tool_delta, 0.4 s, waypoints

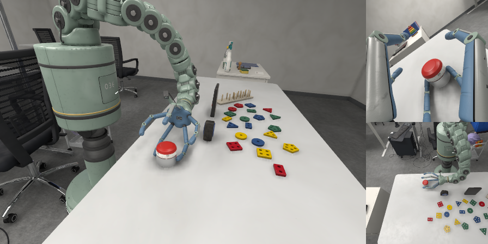R -38 295 441, -24 15 -96, 2 99 15, 119, tips 0 -76 191, 72 -24 192, 35 48 193, -36 49 193, -72 -24 192. Camera 365, 2 45 89, 100 -4 0

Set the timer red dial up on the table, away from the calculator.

R500501500500500500518t500500500i501500500m509512500r491512499l499500500
